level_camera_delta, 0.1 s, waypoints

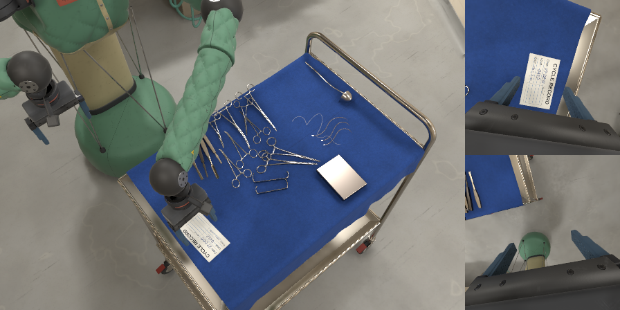R -471 932 637, 0 100 0, -79 0 -62, 110. L -148 1115 427, 23 94 -25, -74 1 -68, 86. Camera 2029, -5 86 50, 100 5 0

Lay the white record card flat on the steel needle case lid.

R500500500500500500500 L509527497
